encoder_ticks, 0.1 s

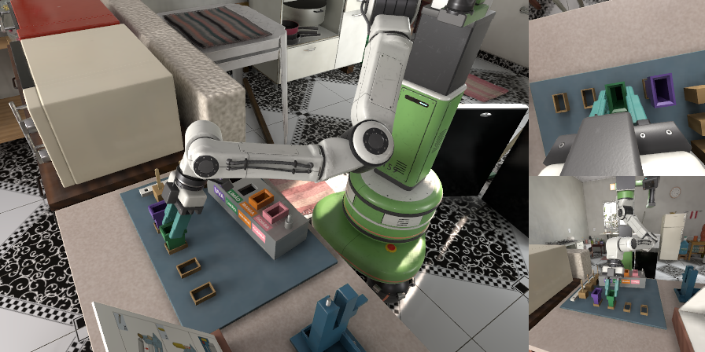R joints -38 55 72 80 -42 -75 -24, 945 -68 84, 42 -8 -90, -18 -98 0, 33. Torso joints 476. Base. Camera 1174 464 724, -52 -54 -66, -74 68 3
1617,2671,2871,2963,1573,1191,1775,33,476,0,0,2048

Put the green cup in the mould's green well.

1617,2672,2869,2965,1572,1188,1773,29,476,0,0,2048
